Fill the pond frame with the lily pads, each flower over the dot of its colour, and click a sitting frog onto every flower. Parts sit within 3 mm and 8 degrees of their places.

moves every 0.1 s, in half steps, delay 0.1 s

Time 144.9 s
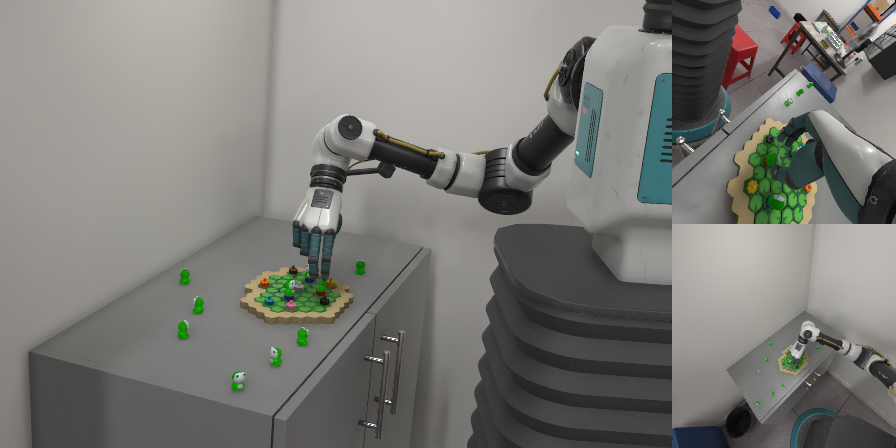C518 R505636605500600500481500402035t515522624i524572625m506572626r490541563l478540557e585595621

R474496398r500500502
R469498379r500500502
R466496370r500500502l501500501
R466496370
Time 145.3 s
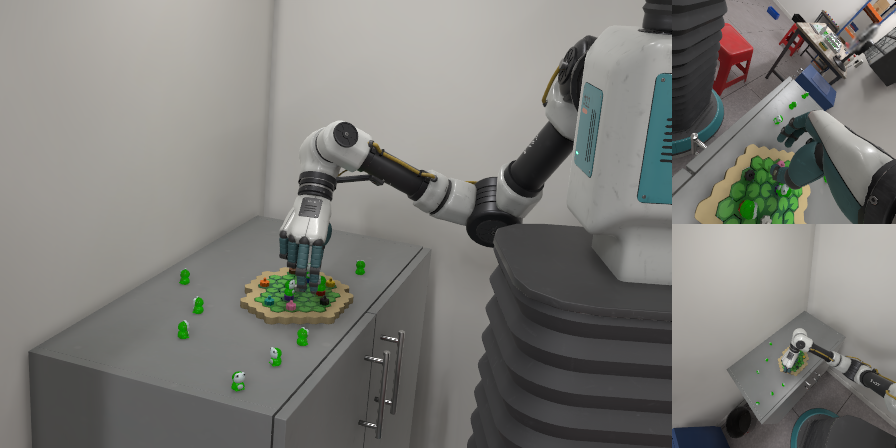C518 R500636585500600500481500402035t515522624i524572625m506572626r490541565l478540558e579606606

R468496369
R468500372l500499501
R470512377
R473524390
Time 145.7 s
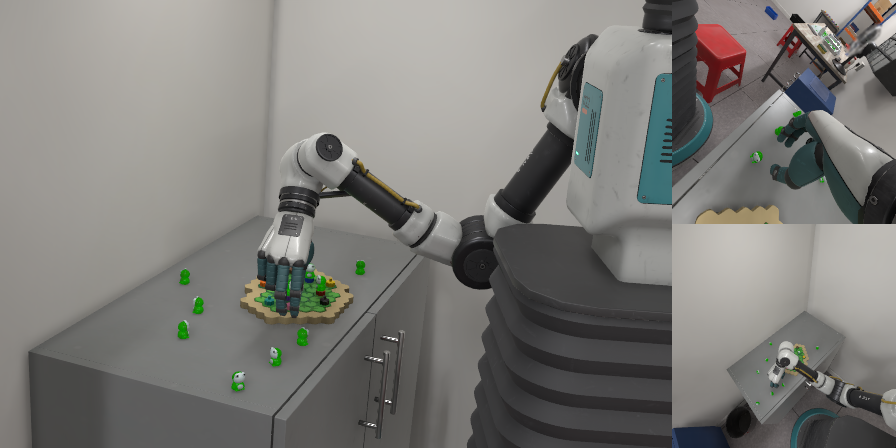C518 R493636559500600500481500402035t515522624i524572625m506572626r490541566l478539559e568614577

R481530418
R488524450
R496514477
hold
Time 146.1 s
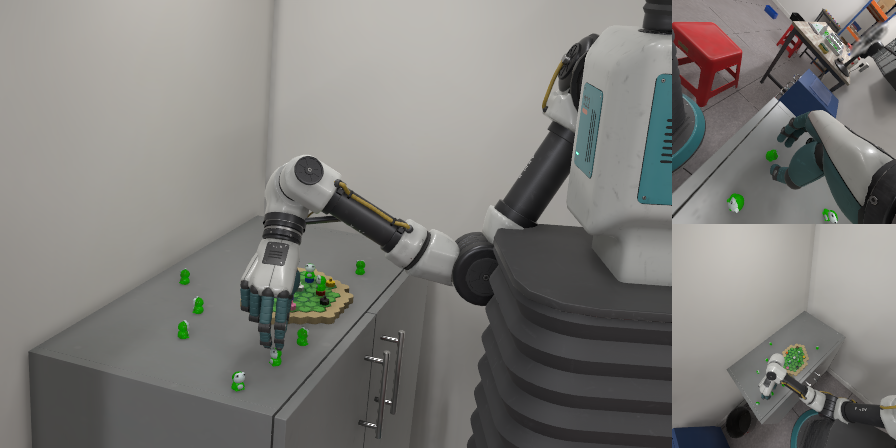C518 R489642545500600500481500402035t515522624i524572625m506572626r490540566l478539560e565614557

hold
hold
hold
R502508499t500505500i500495500m501495500
R503520500
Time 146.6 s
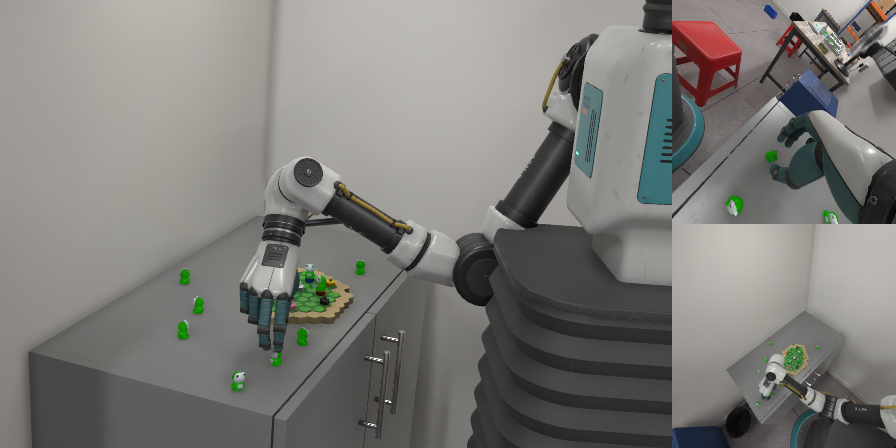C518 R489642544500600500481500402035t515522624i524572625m506572626r490540566l478539560e565614556

R503530500t500505500i500495500m500494500
R502530499498500501500t500504500i500495500m500494500
R502522499t500504500i500495500m500494500
R502510499t500504500i500495500m500494500
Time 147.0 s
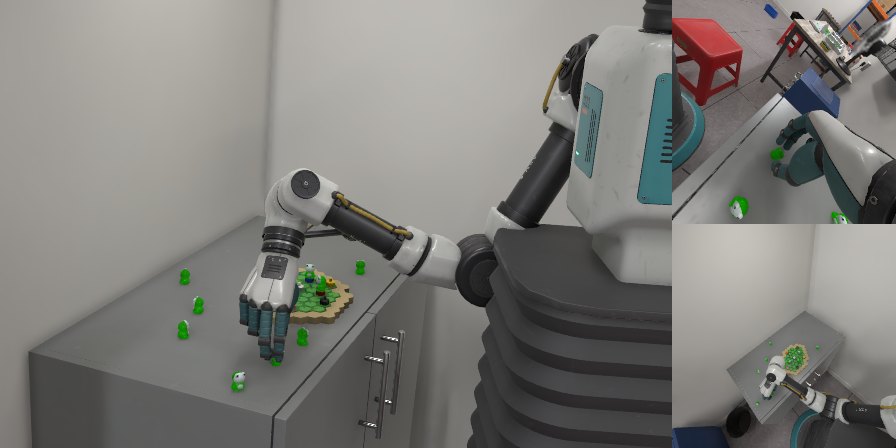C518 R489647545500600500481500402024t515527624i524566625m506565626r490540566l478539560e566615556

R502502499t500504500i500495500m500494500
Rt500504500i500495500m500494500
Rt500504500i500495500m500494500
Rt500499500i500494500m500499499
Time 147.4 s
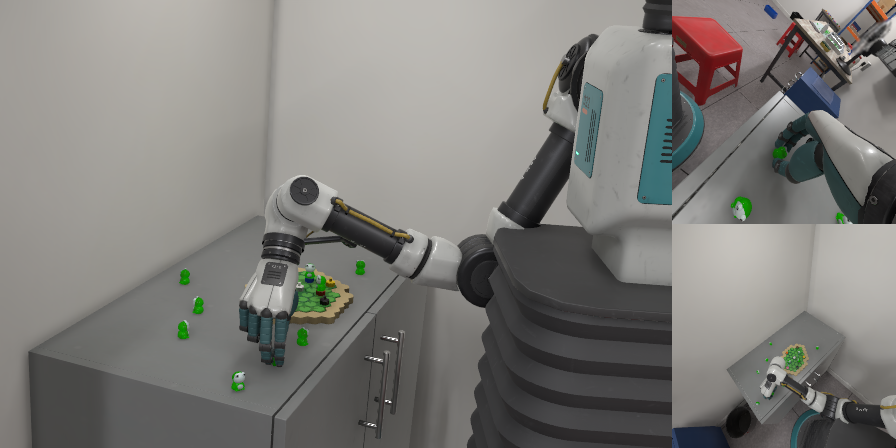C518 R489649545500600499481499402013t515531625i524560626m506558626r490540566l478539560e567615557

Rt500505498i499498499m500497498
Rt501511496i499497498m499496497r500500498l501501498
Rt502516496i499497498m499494498r500500497
R502496499t501511497m500495498l501501497
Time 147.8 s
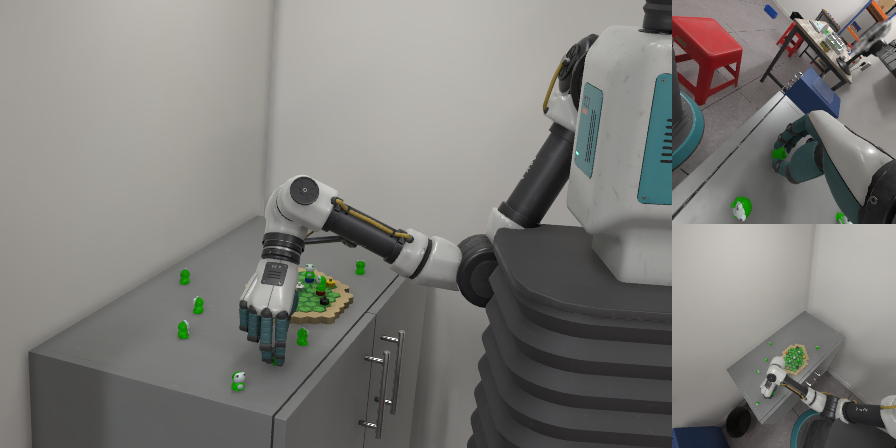C518 R489649545500600499481499402011t515532624i524558625m506557625r490540566l478539559e567615557

R505486506500502500500i499495498r500500497
R509472519500504500500t501508498i498494498r500500497l501500498
R519458550500510500500l500500498
R529452578500514500500t501509497m499495498r500500497l500500498
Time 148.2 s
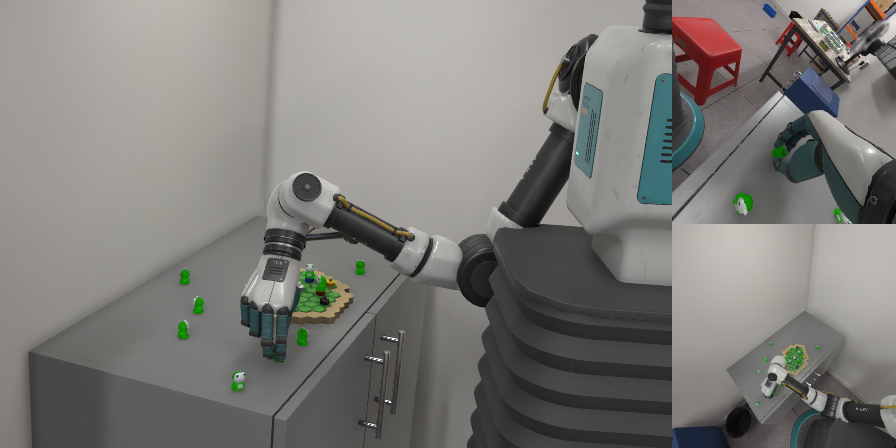C518 R490647546500600499480499402009t515534624i524559625m507556625r490541562l479540556e567615558

R538462605500520500500t501511497i499494498l500500498
R543476619500522500500t501512496i499493497r500501497l500501498
R544490623499524498500t501513496i499492497m500494497r500501497l500501498
R543494622499524498500l500501498
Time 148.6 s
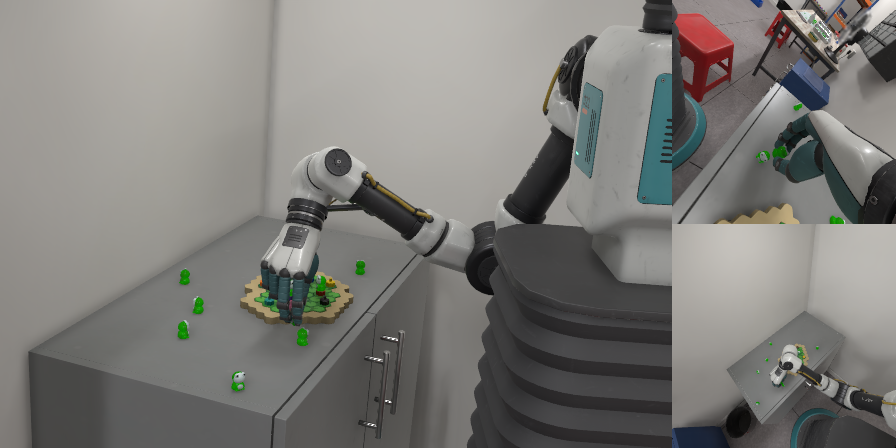C518 R496640566499600500468500405009t515534624i524559625m506556625r490541559l479540554e576616581

R543498616500524500500r500501498l500501498
R538498607500522500500
R529500581500516500500
R518502554500510500500r499501499
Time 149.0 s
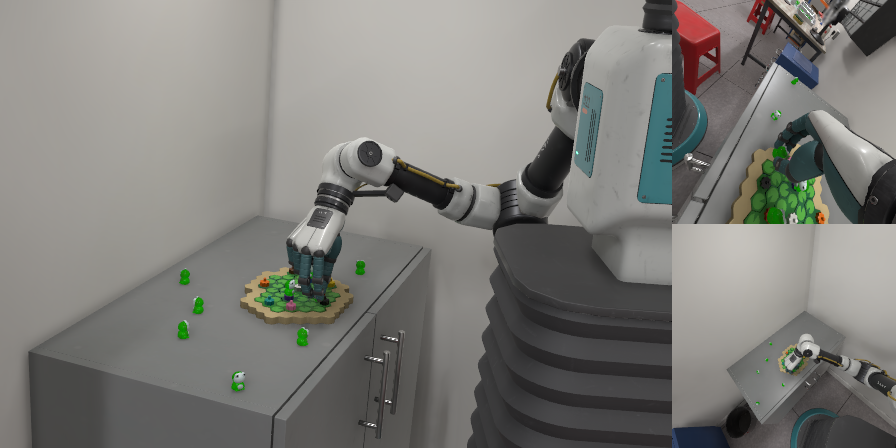C518 R505640590500600499453499412009t515534624i524558625m506556625r490542556l478542551e592605612

R510502523
R502500506
hold
hold
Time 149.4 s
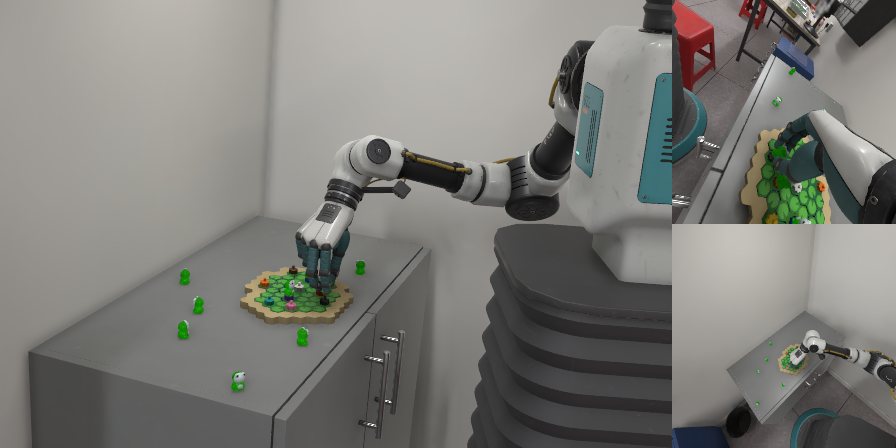C518 R507641597500600499449499414009t515534624i524558625m506556625r489542556l478542551e596598621

hold
hold
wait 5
R499500498502500499500
R499504498
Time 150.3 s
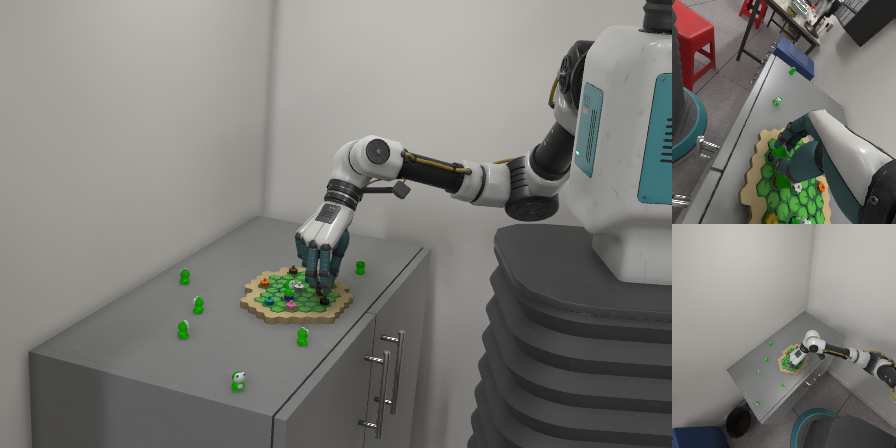C518 R507641597500600499449499414009t515534624i524558625m506556625r489542556l478542551e596598621

R497506500503500500500
R499508498
R499508498
R500510497
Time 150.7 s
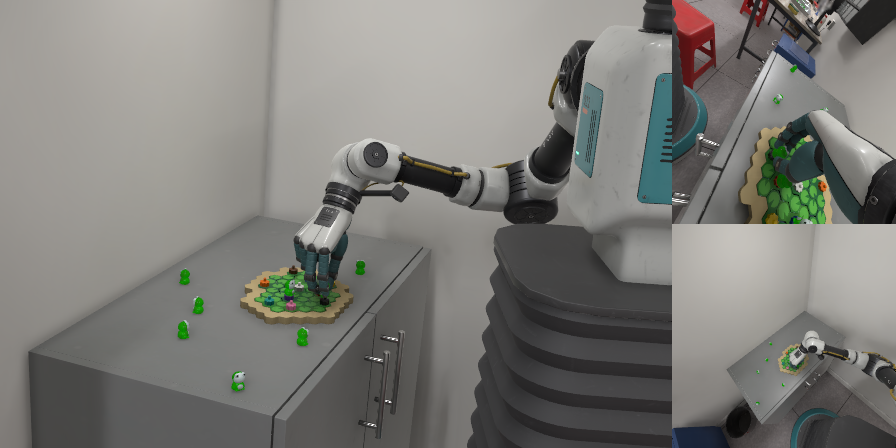C518 R507643597500600501449500414009t515534624i524558625m506556625r489542556l478542551e595599619

R500510497
R502508499
hold
R502504499
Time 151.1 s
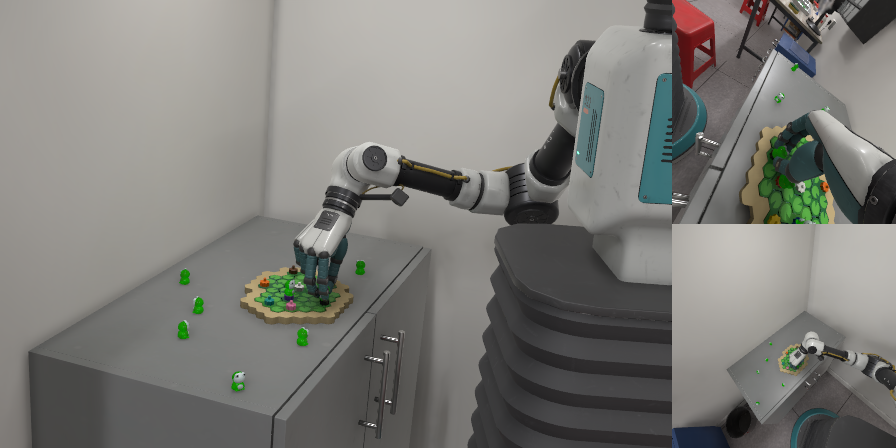C518 R507644597499600501449500414008t515534624i524558625m506555625r489542556l478542551e595601618

hold
Rt503513496m500496498r500501500
hold
hold
R502502499t501509497i498495498m500497499
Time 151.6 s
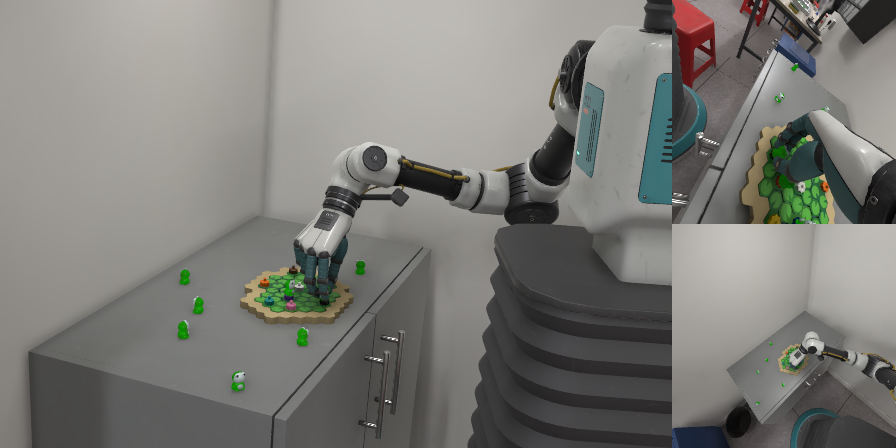C518 R507644597499600501449500414008t515534624i524558625m506556625r490543556l478542551e595601618

R502498499t500503500i499498500m500499500
R502496499t500499500i500501500m500501500
R500492497t500496500i500503500m500503500
R500484497t500495500i500505500m500507500r500499500
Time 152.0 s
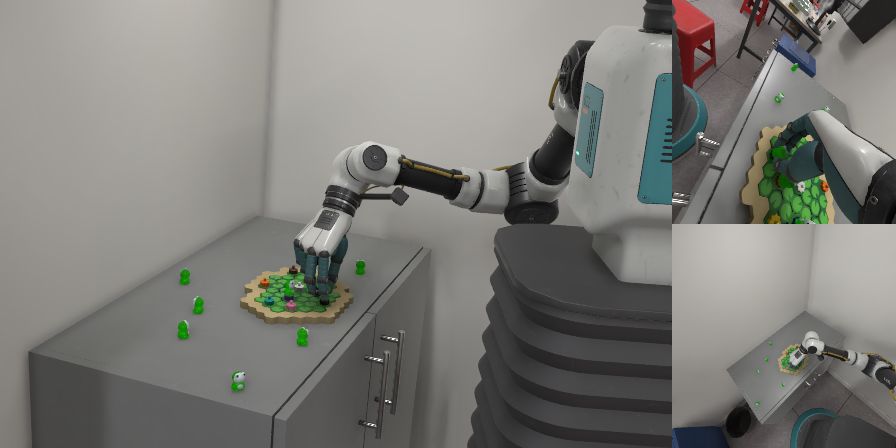C518 R507644597500600501449500414011t515532624i524560625m506557625r490543556l478542551e596600618

R500474497t500487500i500513500m500517500r500500503l500500503
R500464497t500491500i500510500m500513500r500498506l501498505
R499460490t500495500r500499504l501497505
R494468468r500498505l501498504
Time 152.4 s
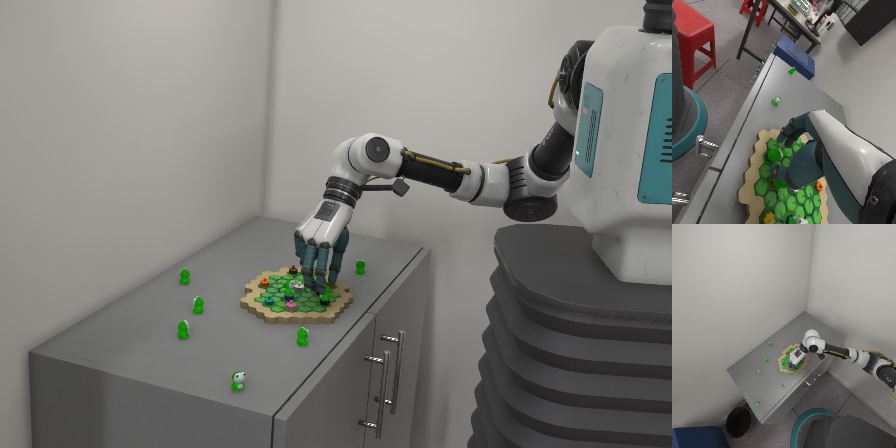C518 R507639597500600501449501414035t515522624i524571625m506571625r490542560l478541555e595598620

R487482442r500499505l500500503
R479494412l500500502
R473500390l500500502
R471512382500502500500
